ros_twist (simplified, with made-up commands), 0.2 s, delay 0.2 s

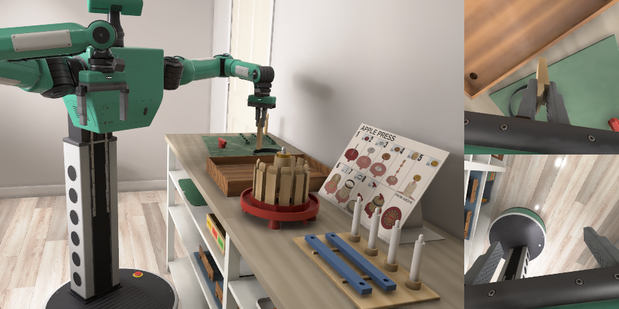R 463 -327 321, 0 0 -100, 0 -100 0, 110. L 372 505 194, 0 0 -100, -98 -21 0, 13. Base. Camera 1413 -971 530, -61 75 -26, 77 64 5

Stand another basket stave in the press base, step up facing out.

right_twist: {linear: {x: 0.002, y: -0.001, z: -0.001}, angular: {x: 0.00, y: 0.00, z: 0.00}}
right_gripper: {position: 0.110}
left_twist: {linear: {x: 0.185, y: -0.229, z: 0.007}, angular: {x: 0.01, y: 0.02, z: -0.33}}
left_gripper: {position: 0.000}
cmd_vel: {linear: {x: 0.000, y: 0.000}, angular: {z: 0.00}}
